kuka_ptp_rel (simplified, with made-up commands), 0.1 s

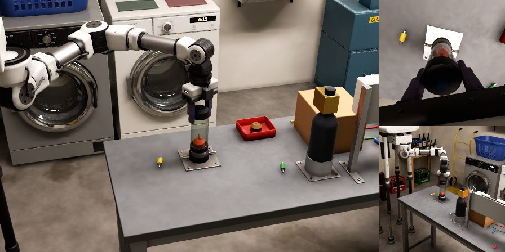R joints -50 95 88 92 85 92 -158, 787 33 169, 0 0 -100, 90 44 0, 58. Torso joints 670. Base. Camera 389 -1380 1029, 21 83 -52, 97 -25 0

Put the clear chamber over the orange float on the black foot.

PTP_REL {A1 0.07, A2 -0.26, A3 0.06, A4 -0.22, A5 0.23, A6 -0.01, A7 9.17}
GRIP(47.5)
